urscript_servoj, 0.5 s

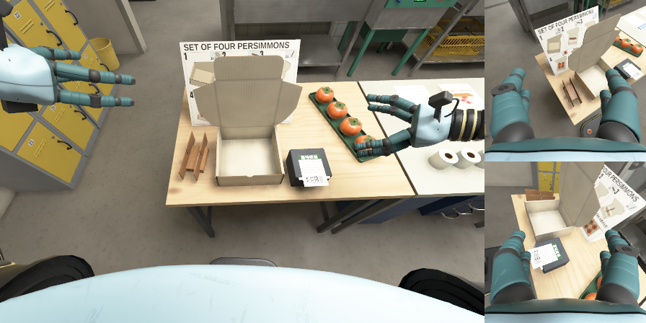R joints -10 50 27 117 104 -78 24, 436 -284 282, 41 76 -50, 91 -33 25, 112, tips 19 -66 131, 19 66 131, -19 66 131, -19 -66 131. L joints 11 51 31 144 -101 93 -79, 414 265 413, 73 -36 -57, -46 -89 -3, 112, tips 19 66 131, 19 -66 131, -19 -66 131, -19 66 131. Torso joints 751. Base. Camera 118 0 635, 51 2 -86, 3 -100 0
servoj([-0.1736, 0.8698, 0.4642, 2.0401, 1.8197, -1.3648, 0.4236]) # right
rq_move(0) # right
set_thumb([0.019, -0.066, 0.131]) # right
set_index([0.019, 0.066, 0.131]) # right
set_middle([-0.019, 0.066, 0.131]) # right
set_ring([-0.019, -0.066, 0.131]) # right
servoj([0.1906, 0.8899, 0.5442, 2.5109, -1.7652, 1.6268, -1.3711]) # left
rq_move(0) # left
set_thumb([0.019, 0.066, 0.131]) # left
set_index([0.019, -0.066, 0.131]) # left
set_middle([-0.019, -0.066, 0.131]) # left
set_ring([-0.019, 0.066, 0.131]) # left
set_torso([0.751])
set_base([0.000, 0.000, 0.0000])

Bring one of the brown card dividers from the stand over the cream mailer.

servoj([-0.1761, 0.8685, 0.4666, 2.0449, 1.8185, -1.3640, 0.4262]) # right
servoj([0.1906, 0.8899, 0.5459, 2.5105, -1.7643, 1.6278, -1.3716]) # left
set_base([-0.010, -0.024, 0.0778])
